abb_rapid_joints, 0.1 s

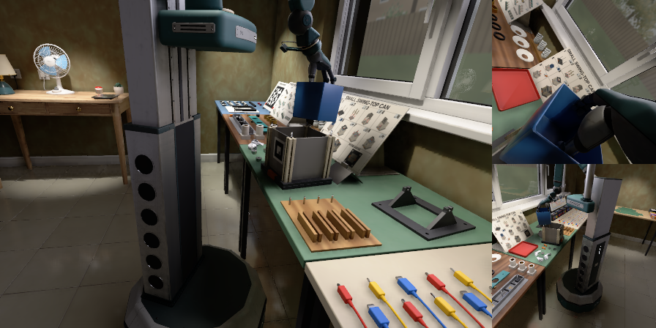R joints -39 34 143 -34 -12, 361 256 1015, 10 -8 -99, 66 75 1, 69, tips 16 13 125, 24 98 126, 6 97 126. Torso joints 829. Base. Camera 378 -736 1095, -25 90 -36, 96 28 5
MoveAbsJ [-39.2,33.7,142.6,-34.4,-12.1], vmax, fine, tool0;
g_MoveTo 69.1;
Set_thumb [16.4,13.3,125.0];
Set_index [23.6,97.7,125.5];
Set_middle [5.7,97.0,125.8];
Set_torso [829.1];
Set_base [0.0,0.0,0.0];

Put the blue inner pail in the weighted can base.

MoveAbsJ [-41.3,33.3,143.8,-34.9,-11.4], vmax, fine, tool0;
g_MoveTo 96.0;
Set_thumb [17.4,-15.8,119.4];
Set_index [23.6,97.9,125.5];
Set_middle [4.7,130.9,114.8];
